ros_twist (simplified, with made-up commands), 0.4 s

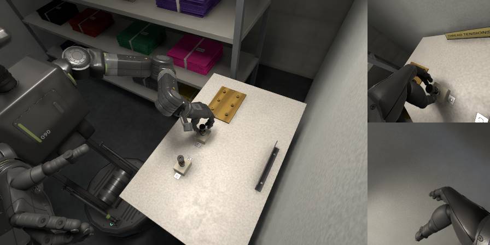R 523 -115 1365, 73 68 11, 68 -74 4, 96, tips 15 -12 123, 21 106 124, 4 106 125, -13 107 122, -28 104 102. L 497 301 944, 0 0 -100, -60 -80 0, 31, tips 15 -24 125, 24 -70 126, 7 -70 126, -10 -40 66, -21 -39 60. Base. Camera 736 -116 1652, -36 46 -81, 86 49 -11

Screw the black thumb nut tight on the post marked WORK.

right_twist: {linear: {x: 0.000, y: 0.000, z: 0.000}, angular: {x: 0.00, y: 0.00, z: 0.00}}
right_gripper: {position: 0.096}
right_thumb: {thumb_x: 0.000, thumb_y: 0.000, thumb_z: 0.000}
right_index: {index_x: 0.000, index_y: 0.000, index_z: 0.000}
right_middle: {middle_x: 0.000, middle_y: 0.000, middle_z: 0.000}
right_ring: {ring_x: 0.000, ring_y: 0.000, ring_z: 0.000}
right_little: {little_x: 0.000, little_y: 0.000, little_z: 0.000}
left_twist: {linear: {x: 0.000, y: 0.000, z: 0.000}, angular: {x: 0.00, y: 0.00, z: 0.00}}
left_gripper: {position: 0.018}
left_thumb: {thumb_x: 0.000, thumb_y: -0.016, thumb_z: 0.000}
left_index: {index_x: 0.000, index_y: 0.024, index_z: 0.001}
left_middle: {middle_x: 0.000, middle_y: 0.017, middle_z: 0.000}
left_ring: {ring_x: 0.000, ring_y: 0.000, ring_z: 0.000}
left_little: {little_x: 0.000, little_y: 0.000, little_z: 0.000}
cmd_vel: {linear: {x: 0.000, y: 0.000}, angular: {z: 0.000}}
